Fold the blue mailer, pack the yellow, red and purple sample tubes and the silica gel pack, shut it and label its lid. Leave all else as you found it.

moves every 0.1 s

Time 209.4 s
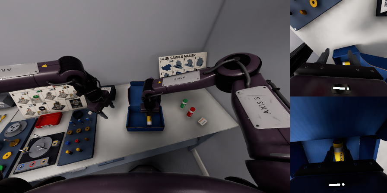C549 R506653337500600510600500502029e565543308 L449620324517598500532494594061e384531276 E500549

R501511503507500501507
R501503501
R501500500501500500500
hold
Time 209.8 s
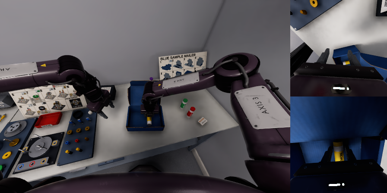C549 R506655338500599514600500502036e564543309 L449619324517598500532494594061e384531276 E500549

hold
R501496499
R501480497
R501461496
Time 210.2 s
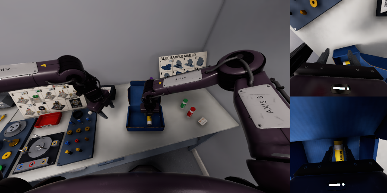C549 R506649338500599514600500502036e565541308 L449619324517598500532494594061e384531276 E500549

R502448496
R507447496501501500520
R528463496504506499500e525476488
R551483497506511498500e537485485
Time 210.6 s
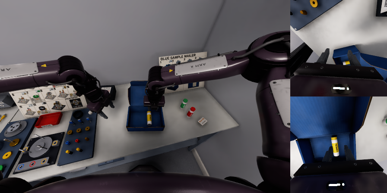C549 R514631337502598518600499496036e574530304 L450619324518598500532494594061e384531276 E500549

R562494498508513498500e543494483
R564499498509513498500e542499481
R563500498509514497500e540500479
R562499498508514497500e539502476
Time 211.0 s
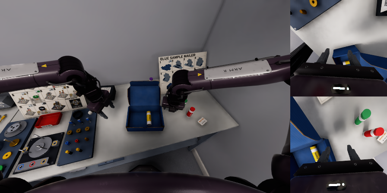C549 R542630336510595530597498475056e593528294 L449619324517598500532494594061e383531276 E500549

R562499498508513498500e543512472
R562499498509513498500e542517469
R562500498509513497500e538518467
R556499498508512497500e533521467
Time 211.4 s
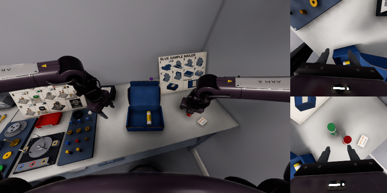C549 R569630336520590539590500456056e612534279 L449619324517598500532494594061e383531276 E500549

R535500497505508498500e520517479
R514499499
hold
hold
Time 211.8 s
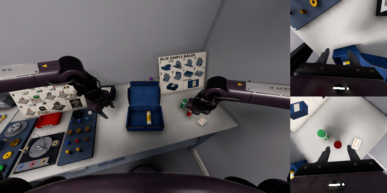C549 R575630336523588541587500452056e618538273 L449620324517599500532494594061e383531276 E500549

hold
hold
R500511502
R500522506e496512510
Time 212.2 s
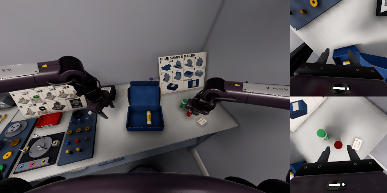C549 R575633337523588541587500452056e617539274 L449620324517599500532494594061e383531277 E500549

R503526509e499520507
R505523510501501500496e501522503
R504513505e501515501
R501504500e500506501
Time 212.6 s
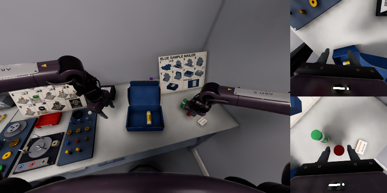C549 R577641340523588541587500451056e617546275 L449619324517599500532494594061e383531276 E500549

Re499501502
hold
R500499499500500500496
R500499499
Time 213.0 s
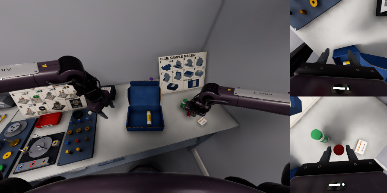C549 R577641340523588541587500451048e618547276 L449619324517599500532494594061e383531276 E500549

R500499499500500500496
hold
R500499499500500500496
hold
